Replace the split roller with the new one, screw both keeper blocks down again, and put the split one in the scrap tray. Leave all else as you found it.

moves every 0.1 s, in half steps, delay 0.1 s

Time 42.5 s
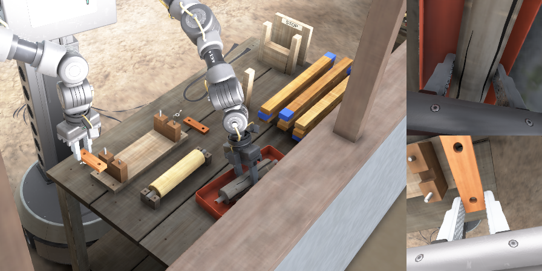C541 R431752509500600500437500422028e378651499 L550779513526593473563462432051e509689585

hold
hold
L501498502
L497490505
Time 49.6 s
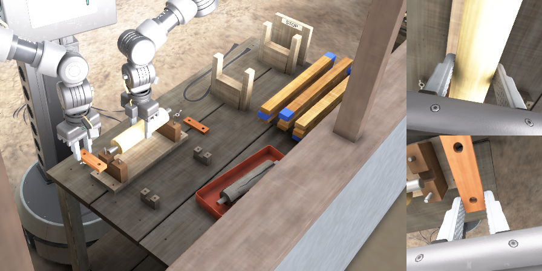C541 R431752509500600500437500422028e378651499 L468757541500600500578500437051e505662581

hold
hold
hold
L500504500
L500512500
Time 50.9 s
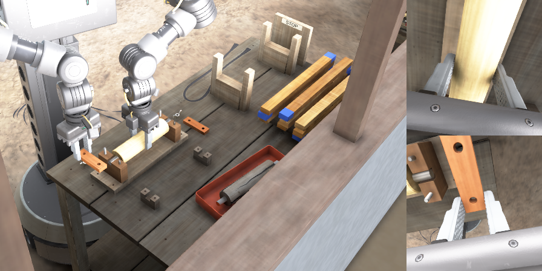C541 R430752509500600500437500422028e378651499 L468768541500600500578500437051e505670580

hold
hold
L498506501500500500521
hold
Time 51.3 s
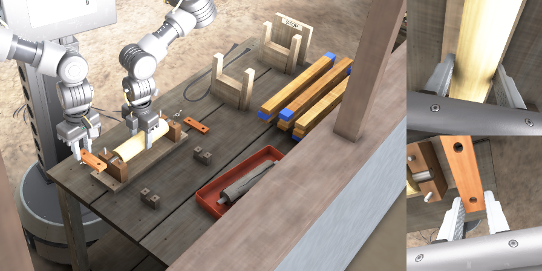C541 R430752509500600500437500422028e378651499 L468768541500600500578500437054e505670580

hold
hold
L501488502
L501470502
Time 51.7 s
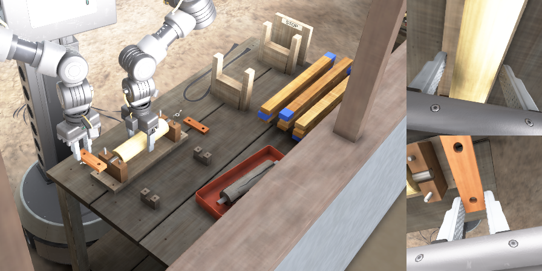C541 R430752509500600500437500422028e378651499 L468768541500600500578500437072e504670580

L501446502500502500500
L502424501e507442510
L515424517500516500482e519438522
L534444540500542500500e538446539
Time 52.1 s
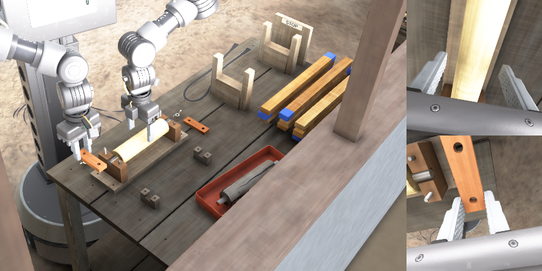C541 R430752509500600500437500422028e378651499 L469755542500600500575500434072e507660582

L554472568500568500500e558458559
L569490584500584500500
L574498593500592500500
L574500593502594499500
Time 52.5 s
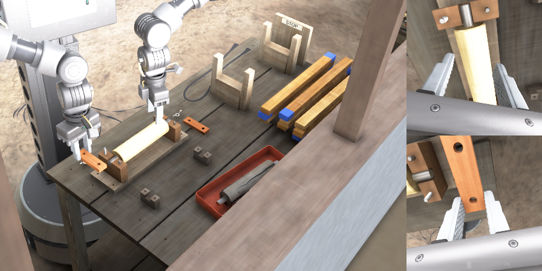C541 R431752509500600500437500422028e378651499 L481752558500600499530499405054e519654596

L576498595502596499500
L574500593502596499500e560486595
L571504590502592499500e554494595
L567512585502586499500e547500593
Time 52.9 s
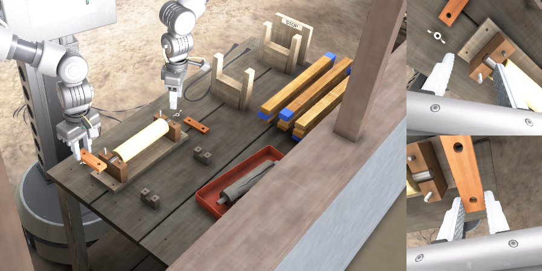C541 R430752509500600500437500422028e378651499 L496752577500600500464500407054e532652615

L551536563500564500500
L529572536500538500500e526566532
L510590514e516588504
L502580501
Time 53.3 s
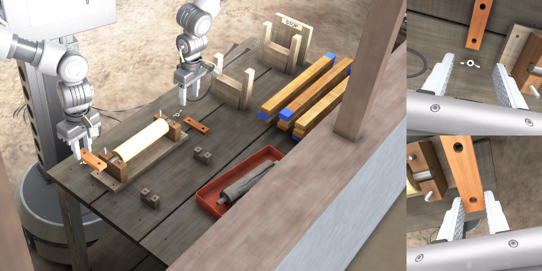C541 R430752509500600500437500422028e378651499 L503764586500600500438500422054e538663624

L499552498
L498522501
hold
L500498500
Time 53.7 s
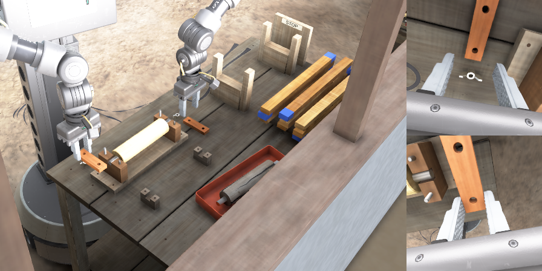C541 R430752509500600500437500422028e378651499 L503771586500600500438500422054e538668623

hold
L501500498500502500500
L500500500
L498506501500500500496
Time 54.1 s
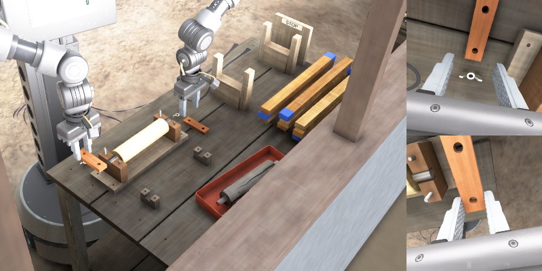C541 R431752509500600500437500422028e378651499 L504771586500600500437500422054e538668623

L498520501
L500538500
L500554500
L500552500
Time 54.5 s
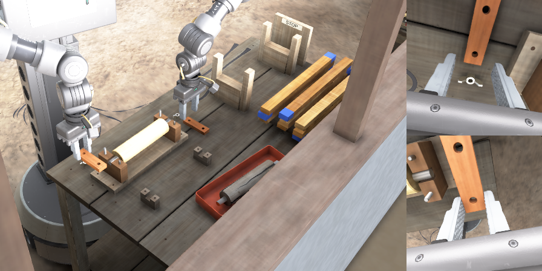C541 R430752509500600500437500422028e378651499 L503778586500600500438500422050e538674622

L500536500
L498516501
L498506501
hold
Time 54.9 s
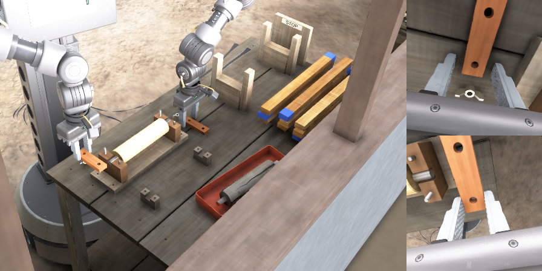C541 R430752509500600500437500422028e378651499 L503783586500600500437500422050e537677621

hold
L500498500500502500460
L500498500500502500460
L500500500500500500460
hold
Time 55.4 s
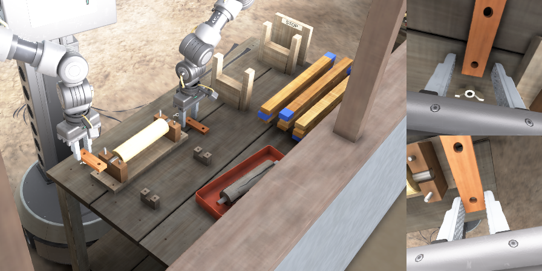C541 R430752509500600500437500422028e378651499 L503783586500600500437500423043e537677621

L500500500500500500464
hold
hold
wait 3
L500478500
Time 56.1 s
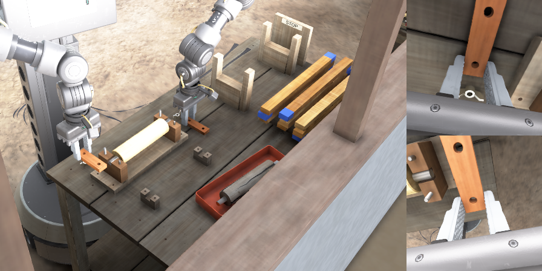C541 R430752509500600500437500422028e378651499 L503783586500600500437500422028e537677621

L500454500
L500422500e502438508
L498402501
L498390501
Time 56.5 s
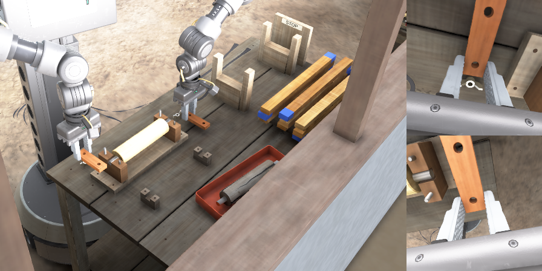C541 R431752509500600500437500422028e378651499 L504772585500600500437500422028e538667624

R504498505 L493396498
R516498518 L470422481
R529498536 L444454462
R538500547 L423480447502502499500e454476409
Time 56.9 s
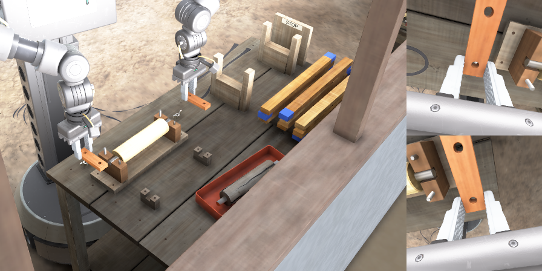C541 R432752512500600500437500422028e382651501 L499753583500600500437500422028e535655620

R543500550 L415494441e445486401
R541502549 L416504445500502500500e445498407
R532508541500502500500 L432510457
R520514528 L459516474498502501500
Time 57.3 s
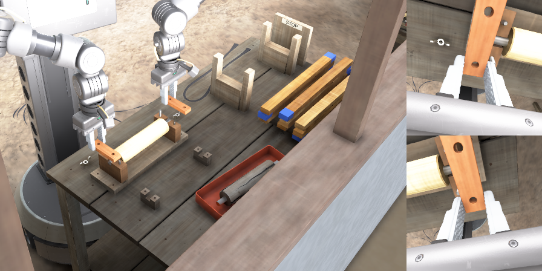C541 R440752521500600500437500422028e391653505 L483752572500600501436501423028e525654602

R510516512 L485518490
R502512501 L498512499
hold
hold
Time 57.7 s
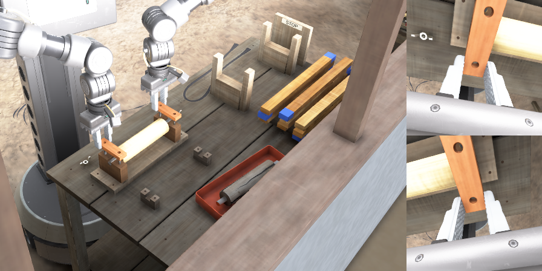C541 R443755524500600500436500423028e393655506 L480755570500600500435500424028e523657600

hold
hold
R500504500 L500504500
R500510500 L500510500
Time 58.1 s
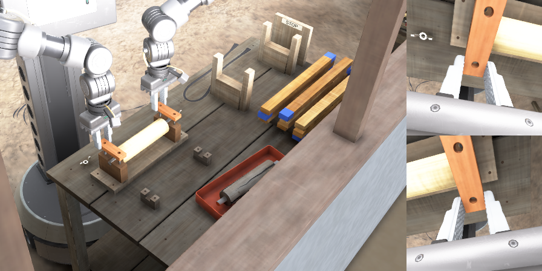C541 R442755524500600500436500423028e393655506 L480755570500600500435500424028e523657600

R500518500 L500518500
R500524500 L500524500
R498528501 L501526502
R500526500e507514502 L501526502
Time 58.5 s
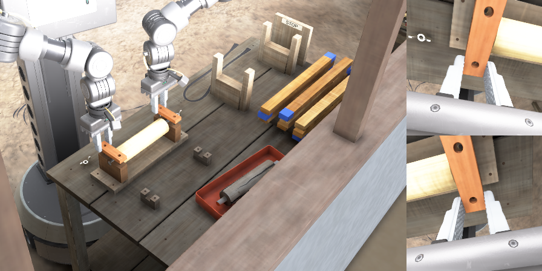C541 R442759524500600500436500423028e393658506 L480759570500600500436500424028e523661599

R500520500 L500520500
R500514500 L498516501
hold
hold
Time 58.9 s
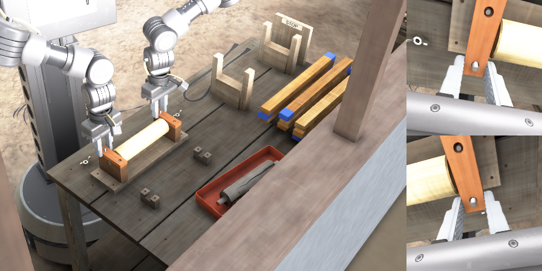C541 R442763524500600500436500423028e394660506 L480763570500600500435500424028e523663598

hold
R498502501500500500518 L498504501501500502518
hold
hold
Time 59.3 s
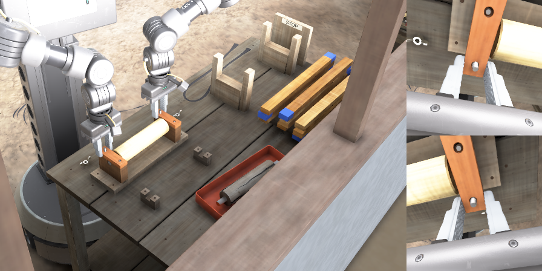C541 R442763524500600500436500423034e394660506 L480763570500600500435500424029e524663599

hold
R500500500
hold
R500492500 L500490500
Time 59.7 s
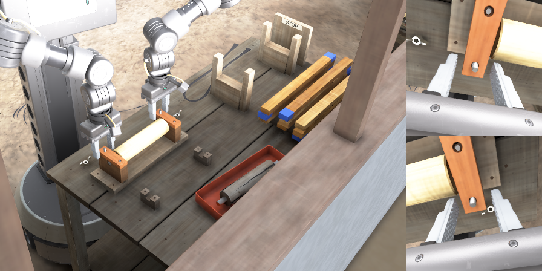C541 R442763524500600500436500423046e394660506 L480763570500600500435500424046e524663599

R500476500 L500476500
R496460501500500500516 L504462505500500500516
R485450506500498500500 L511452518
R468456513500496500500 L526456542500498500500
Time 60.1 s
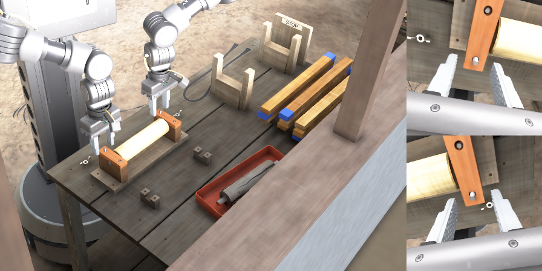C541 R441756524500600500437500423058e392655506 L481757571500600500435500424046e525658601

R448478523500494500500 L545476571500496500500e538476568
R437496528500492500500 L556496588
R437508528500492500500 L557510586500496500500
R450534522 L546534568
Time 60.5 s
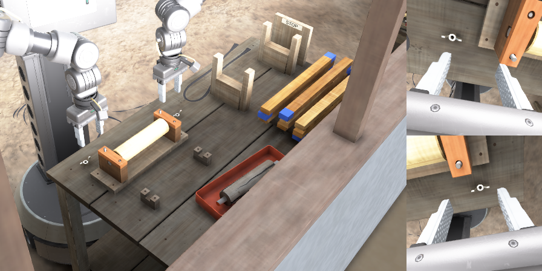C541 R430754529500600499441500420062e385652502 L490754587500600499437499422062e534656618

R470570513502498501500e504548493 L526568541
R488586503502498501500 L510586514
R497578497 L504578501
R499552498 L500552500
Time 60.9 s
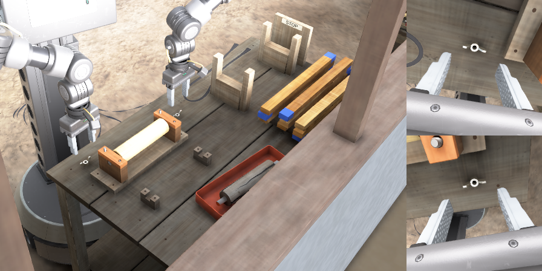C541 R426769530500600500442500419062e386663501 L494769592500600500438500422062e537669621

R499522502 L499522502
hold
R499498502
hold
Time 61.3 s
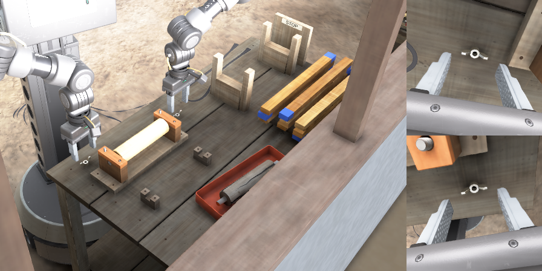C541 R426772531500600500442500419062e387666501 L494772592500600500438500422062e537671621

L499500498
hold
hold
L498498499
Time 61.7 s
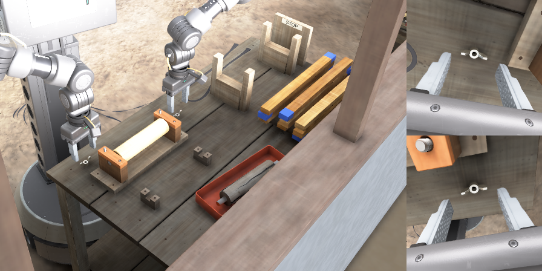C541 R426772531500600500442500419062e387666501 L494772592500600500438500422062e537671621

hold
hold
hold
R500500500
R500502500500500500496 L501502502500500500496
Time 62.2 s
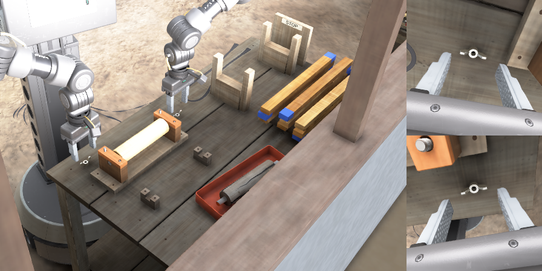C541 R426772531500600500442500419062e387666501 L494772592500600500438500422062e537671621

R500516500 L501516502
R500530500 L501530502
R500542500 L501542502
R500544500 L500542500e496526493
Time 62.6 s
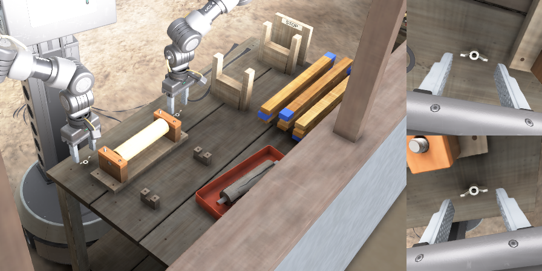C541 R426776531500600500442500419058e387670501 L494776592500600500438500422058e537675621

R500534500 L500534500
R500520500 L500520500
hold
R499502502
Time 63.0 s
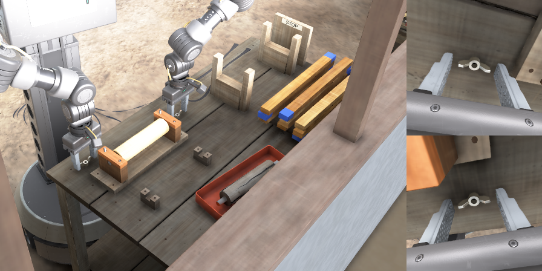C541 R426782530500600500442500419058e388674501 L494782592500600500438500422058e537678620

hold
R500500500500500500479 L499500498500500500479
hold
L498500501
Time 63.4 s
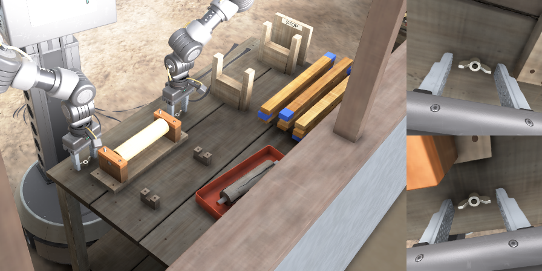C541 R426782531500600500442500419048e388674501 L494782592500600500438500422047e537678620

hold
hold
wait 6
L501498502
hold
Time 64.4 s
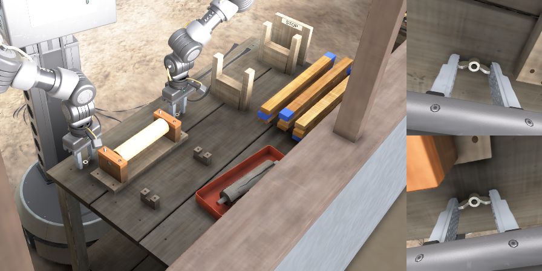C541 R426782531500600500442500419041e388674501 L494782592500600500438500422041e537678620

hold
L500500500
hold
R498488501 L500490500
R498468501 L500468500
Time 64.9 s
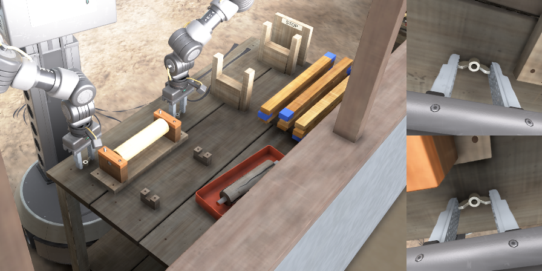C541 R426781531500600500442500419041e388674501 L494781592500600500438500422041e537678620

R500442500 L500440500
R500416500 L498416501
R500398500e486416502 L500398500
R500392500e483410505 L499392498
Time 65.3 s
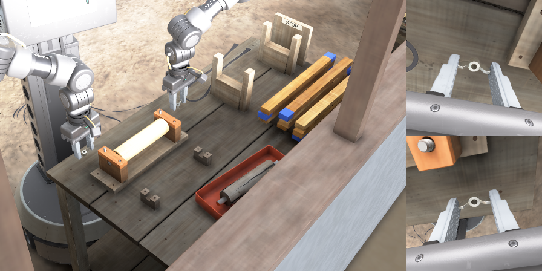C541 R426766531500600500442500419041e386661501 L494766592500600499438499422041e537666622

R512408497500490500500e491422511 L490408486502488499500
R530434487500472500500 L477434461502470499500
R549464476501454502500 L463464434502452499500e463462434
R564486468501442502500 L453486414500438500500e451482414
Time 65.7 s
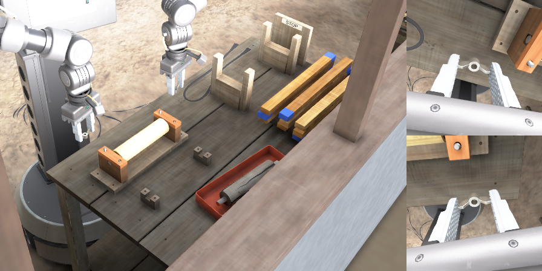C541 R431751529500600500457500410041e386649503 L490751585500600500454500411041e533654616

R566502469500442500500 L452500412500436500500e451498416
R558510476499450498500 L457510427498444501500e458508431
R540514487499464498500 L469516450498460501500
R517518493 L485518477
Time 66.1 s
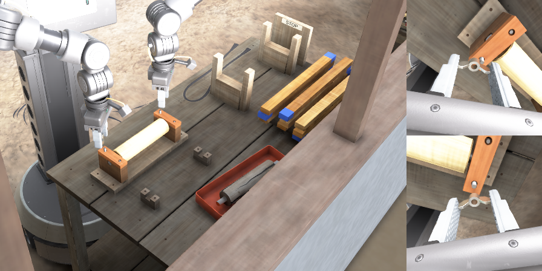C541 R443753523500600500491500400041e393650508 L482753570500600500491500400041e524654602

R504516499500494500500 L496514493
L500508500500500500500
hold
hold
